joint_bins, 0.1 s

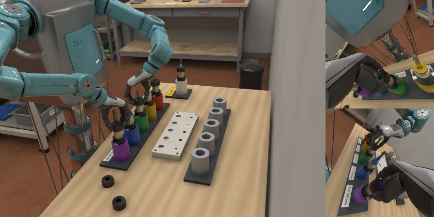R joints 66 69 -99 128 53 -34 12, 322 -194 152, 0 0 -100, 53 85 0, 33, tips 12 22 124, 24 70 125, 5 71 125. L joints 64 14 -83 82 101 -85 -90, 324 5 153, 0 0 -100, 90 43 0, 33, tips 15 -23 124, 23 -71 125, 6 -71 125. Torso joints 477. Base. Camera 805 -1008 702, -31 83 -47, 95 32 -6

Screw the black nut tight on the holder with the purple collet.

106 125 147 137 95 104 175 49 128 128 128 128 128 128 128 128 128 132 117 123 117 127 113 101 49 128 128 128 128 128 128 128 128 128 128 128 128 128
